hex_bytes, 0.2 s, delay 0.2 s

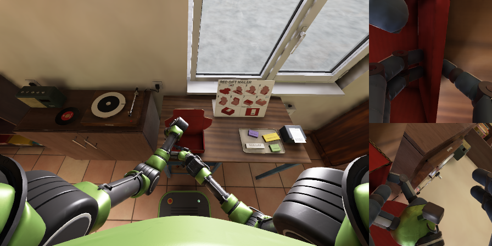R -92 814 316, -83 31 47, -55 -63 -55, 100, tips 0 -59 146, 12 58 146, -12 58 146. L -83 903 411, 6 100 0, -100 6 7, 14, tips 0 17 144, 12 -15 145, -12 -14 145. Base. Head 0 58. Camera 946, 0 85 53, 100 0 0

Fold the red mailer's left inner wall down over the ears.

8008008008008008003518008008008008008008008008007FF80A7ED89F7FB80EFFB80085D8378007B78228007BD817800800800800800
